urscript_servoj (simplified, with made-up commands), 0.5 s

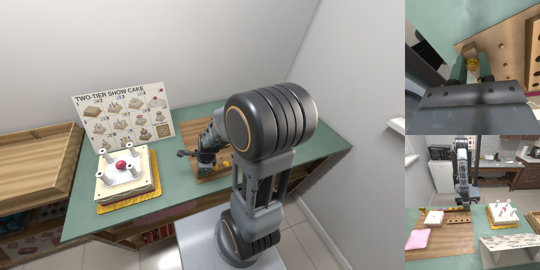R joints -2 8 143 17 27 -87, 340 34 60, 3 13 -99, 96 -27 -1, 27. Torso joints 457. Base. Camera 14 141 683, 63 -21 -75, -32 -95 0
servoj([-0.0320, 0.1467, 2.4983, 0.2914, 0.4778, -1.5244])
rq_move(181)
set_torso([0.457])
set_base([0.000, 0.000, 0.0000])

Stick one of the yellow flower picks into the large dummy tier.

servoj([-0.0285, 0.0634, 2.4866, 0.2476, 0.5700, -1.4774])
rq_move(198)
